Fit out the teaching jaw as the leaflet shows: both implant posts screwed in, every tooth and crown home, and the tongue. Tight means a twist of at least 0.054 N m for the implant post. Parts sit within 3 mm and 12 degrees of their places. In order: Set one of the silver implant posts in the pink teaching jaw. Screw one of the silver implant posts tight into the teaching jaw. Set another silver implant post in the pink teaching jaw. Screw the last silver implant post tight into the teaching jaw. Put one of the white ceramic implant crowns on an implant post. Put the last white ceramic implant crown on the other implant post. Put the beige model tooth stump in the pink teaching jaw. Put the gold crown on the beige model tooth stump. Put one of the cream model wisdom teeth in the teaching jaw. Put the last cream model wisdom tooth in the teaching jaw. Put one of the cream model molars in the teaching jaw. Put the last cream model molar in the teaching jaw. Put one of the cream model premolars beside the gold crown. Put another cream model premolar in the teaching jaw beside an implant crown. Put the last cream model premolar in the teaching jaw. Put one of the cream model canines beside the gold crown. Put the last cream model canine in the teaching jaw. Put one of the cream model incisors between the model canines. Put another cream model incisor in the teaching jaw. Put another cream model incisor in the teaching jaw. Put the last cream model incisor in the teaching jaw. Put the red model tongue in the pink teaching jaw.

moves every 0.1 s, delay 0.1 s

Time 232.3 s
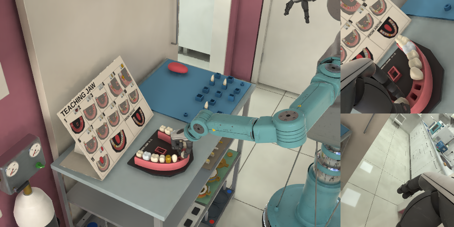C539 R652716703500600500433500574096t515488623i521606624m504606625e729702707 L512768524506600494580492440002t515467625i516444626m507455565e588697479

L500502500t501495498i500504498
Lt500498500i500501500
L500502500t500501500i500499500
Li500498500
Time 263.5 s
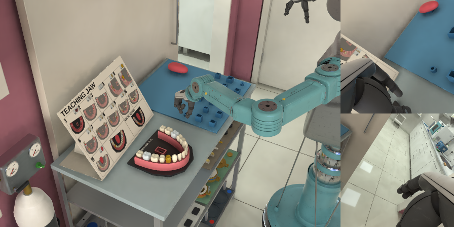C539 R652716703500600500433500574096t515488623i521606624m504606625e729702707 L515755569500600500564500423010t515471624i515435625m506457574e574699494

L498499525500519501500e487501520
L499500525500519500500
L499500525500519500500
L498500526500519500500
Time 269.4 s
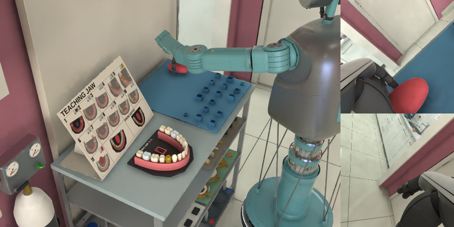C539 R678716718500600500468500595096t515488623i521606624m504606625e750702692 L511773682500600500450500413036t515489625i515419626m506457574e528713601

Lt500497500i500499500
Lt500496500
Lt500496500
Lt500496500
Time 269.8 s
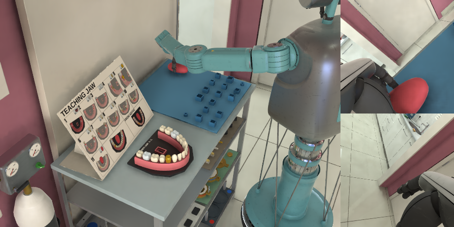C539 R678716718500600500468500595096t515488623i521606624m504606625e750702692 L511773682500600500450500413033t515486625i515419626m506457574e528713600

Lt500499500i500502500
L500500500t500494499i500508499m500500498
Lt501489498i501513498m500500497
Lt501487498i501513498m500500497
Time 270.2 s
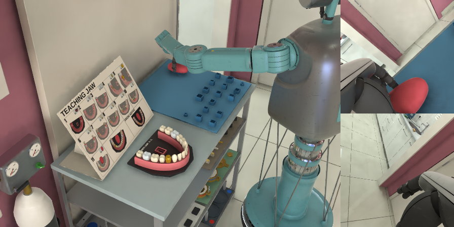C539 R678716718500600500468500595096t515488623i521606624m504606625e750702692 L511773682500600500450500413031t515484624i515420625m506457573e528713600

Lt501486498i501514499m500500497
Lm500500497
Lm500500497
Lm500500497
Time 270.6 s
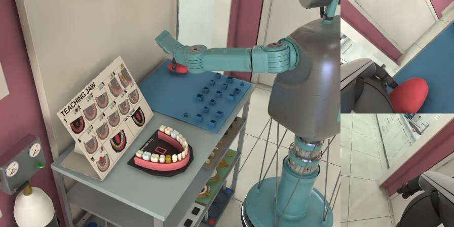C539 R678716718500600500468500595096t515488623i521606624m504606625e750702692 L511773682500600500450500413030t515484624i515421626m506457569e528713600

hold
Li501513498m500500497
hold
Lm500500497
L500498500
L500488500
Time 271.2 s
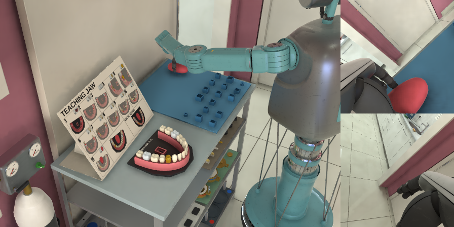C539 R678716718500600500468500595096t515488623i521606624m504606625e750702692 L511773682500600500450500413030t515484624i515421625m506457565e528713600

L500475499m500499499
L499461494e492479488
L498455486
L497462470
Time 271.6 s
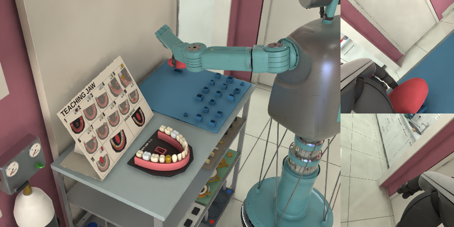C539 R678716718500600500468500595096t515488623i521606624m504606625e750702692 L511764681500600500450500413030t515484624i515421625m506456563e526708598

L495474456
L494486447
L494493444
L494498444
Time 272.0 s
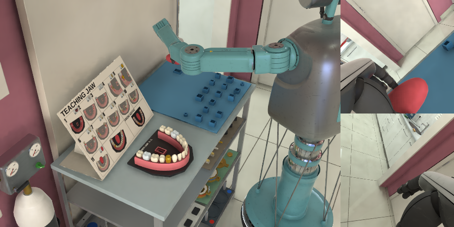C539 R678716718500600500468500595096t515488623i521606624m504606625e750702692 L509752665500600500450500413030t515484624i515421625m506456563e522702580

L494499444
L494501444
L494500444
L494500444
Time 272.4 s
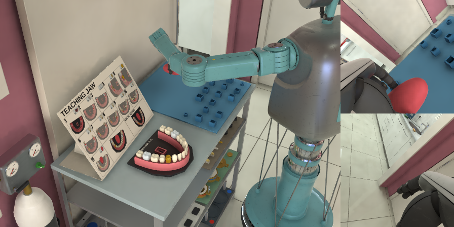C539 R678716718500600500468500595096t515488623i521606624m504606625e750702692 L506751641500600500451500413030t515484624i515421625m506456563e523700559

L494500444
L494500445
L494500445
L493500444
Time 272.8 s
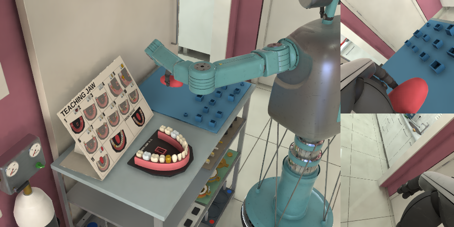C539 R678716718500600500468500595096t515488623i521606624m504606625e750702692 L502751618500600500450500413030t515484624i515421625m506456563e529696541

L493500444e517494473
L494500444e519494475
L494500445e518494478
L494500444
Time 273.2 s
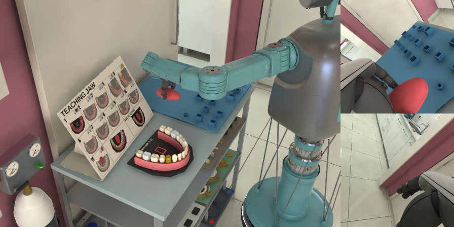C539 R678716718500600500468500595096t515488623i521606624m504606625e750702692 L499751594500600501450501413030t515484624i515421625m506456563e536692529

L494499445
L494500444
L494500445
L494500445
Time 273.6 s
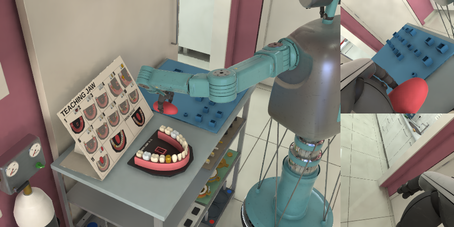C539 R678716718500600500468500595096t515488623i521606624m504606625e751702692 L496751570500600500450500413030t515484624i515421625m506456563e543690522

L494500446
L494500452
L495500460
L496502471
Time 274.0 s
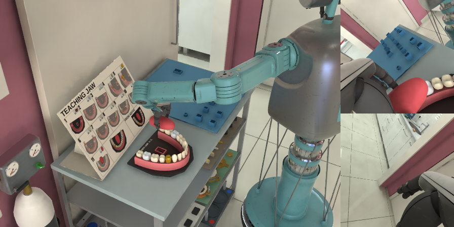C539 R678716718500600500468500595096t515488623i521606624m504606625e751702692 L493751548500600501450501413030t515484624i515421625m506456563e545690520

L498504479t500486498m500499500
L499503489
hold
hold
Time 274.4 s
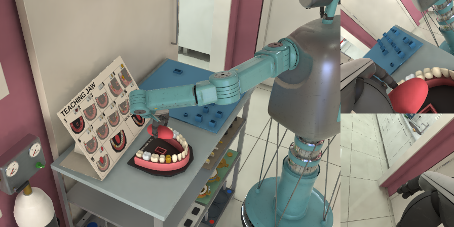C539 R678716718500600500468500595096t515488623i521606624m504606625e751702692 L492752538500600500450500413031t515484624i515421625m506455563e544691520

hold
L500504501498500501500
L501508502496501502500
L501516501
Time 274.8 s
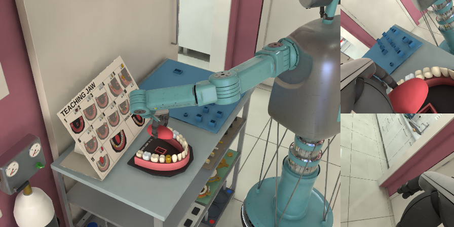C539 R678716718500600500468500595096t515488623i521606624m504606625e751702692 L492753539500600499450499413031t514484624i515421625m506455563e544690520

L500522500
L499524500
L500523500
L500520500
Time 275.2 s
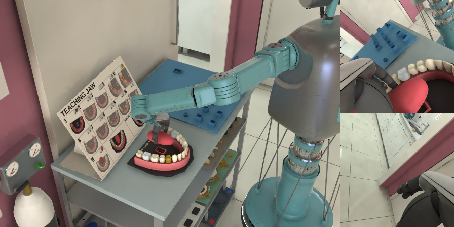C539 R678716718500600500468500595096t515488623i521606624m504606625e750702692 L492761539499600497450496414031t514484624i515421625m506455563e543692521

L500518500
L500515500
L500513500
L500509500
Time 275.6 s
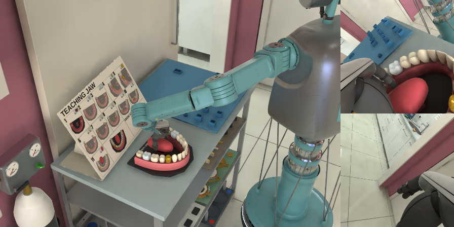C539 R678716718500600500468500595096t515488623i521606624m504606625e751702692 L492769539499600497449496414031t514484624i515421625m506455563e541695523

L500506500
L500503500
hold
hold
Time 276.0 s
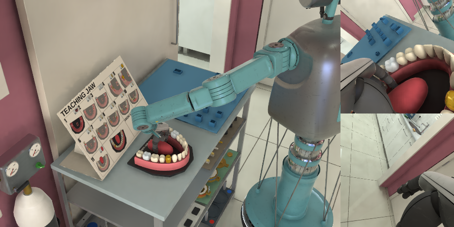C539 R678716718500600500468500595096t515488623i521606624m504606625e751702692 L492772539499600497450496414031t514484624i515421625m506455563e540695524

L500501500t500493499i501507499
L500502500t499500500i500501500
Lt500501500i500499500
Lt500501500i500498500
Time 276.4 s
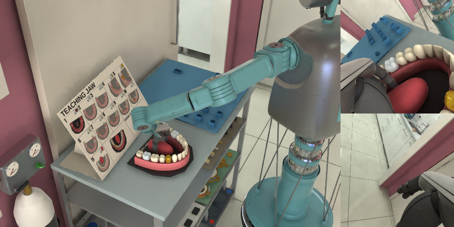C539 R678716718500600500468500595096t515488623i521606624m504606625e751702692 L492772539498600497450496414032t514485624i515421625m506455563e540696524

L500500501t500502500i500498500
L500496501t500502500i500497500
L500486500t500508500i500494500m500501504
L500475498501499500500t501506500i500495500m500502507
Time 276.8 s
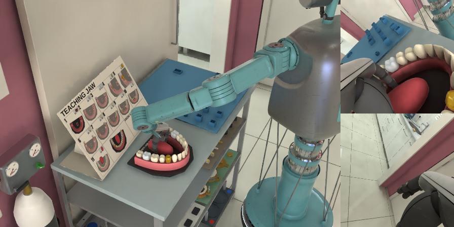C539 R678716718500600500468500595096t515488623i521606624m504606625e751702692 L492772539498600497449496414036t514487624i515418625m506455563e541695524

L501463495501497500500m500502507
L501456491501494499500m500500506
L502459482501489499500m500500504
L503467475502484499500m500500503
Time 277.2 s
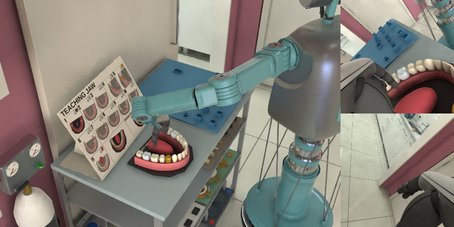C539 R678716718500600500468500595096t515488623i521606624m504606625e750702692 L492758537499600498453497412043t515493624i515413625m506457571e545691520

L503475470502481500500m500500502
L503480470501481500500
L503483471500481500500
L503484471500481500500
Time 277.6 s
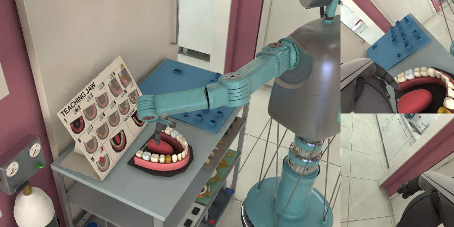C539 R678716718500600500468500595096t515488623i521606624m504606625e750702692 L493746526500600499477499403043t515493624i515413625m506457574e552688514

L503485470501481500500
L503486470501481500500
L503487471500482500500e511500494
L503487473499483500500e509500494
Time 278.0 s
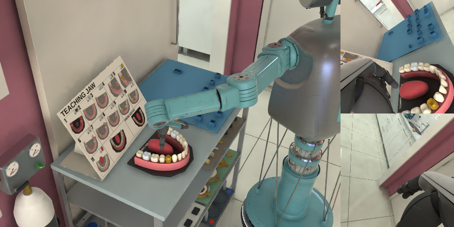C539 R678716718500600500468500595096t515488623i521606624m504606625e751702692 L494739513500600500505500400043t515493624i515413625m506457574e557686511

L502489478500486500500
L501492484500490500500
L500497492500494500500
L500499497
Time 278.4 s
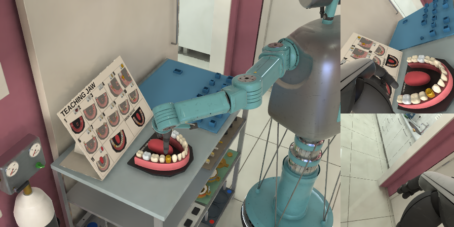C539 R678716718500600500468500595096t515488623i521606624m504606625e750702692 L495735504500600500525500403043t515493624i515413625m506457574e560686509

hold
hold
hold
hold
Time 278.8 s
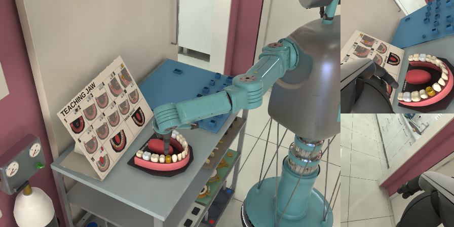C539 R678716718500600500468500595096t515488623i521606624m504606625e750702692 L495735503500600500527500404043t515493624i515413625m506457574e560686509

hold
hold
hold
hold
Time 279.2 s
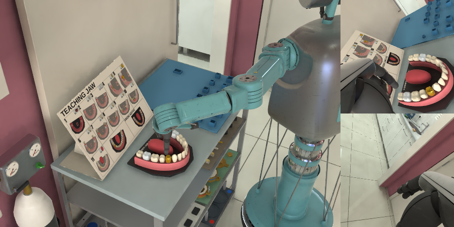C539 R678716718500600500468500595096t515488623i521606624m504606625e750702692 L495735503500600500527500404043t515493624i515413625m506457574e560686509

hold
hold
hold
hold
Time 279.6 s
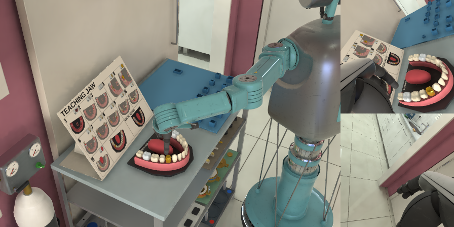C539 R678716718500600500468500595096t515488623i521606624m504606625e750702692 L495735503500600500527500404043t515493624i515413625m506457574e560686509

done
